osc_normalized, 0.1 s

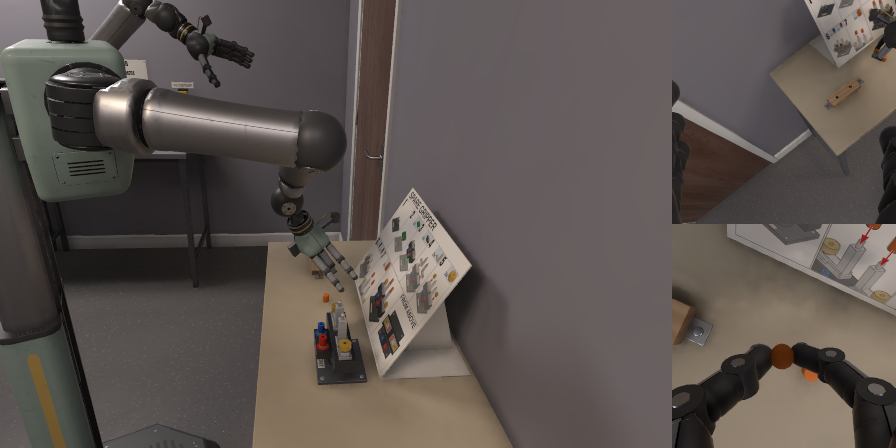R 545 -136 77, 47 0 -88, 11 -99 6, 10, tips 0 -16 145, 23 91 139, 0 12 146, -23 91 139. L 449 309 527, 61 -56 -56, -79 -48 -38, 126, tips 0 76 145, 23 -74 147, 0 -74 147, -23 -74 147. Camera 77 -1025 657, 44 80 -41, 88 -47 3

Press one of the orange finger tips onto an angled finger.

[-0.040, -0.099, 0.102, -0.003, 0.004, 0.001, 1.00, 0.000, 0.000, 0.000, 0.000, -0.010, 0.005, 0.000, 0.000, 0.000, 0.000, -0.018, 0.009, 0.000, 0.000, 0.000, 0.000, 0.000, 0.000, -1.00, 0.000, 0.000, 0.000, 0.000, 0.000, 0.000, 0.000, 0.000, 0.000, 0.000, 0.000, 0.000]
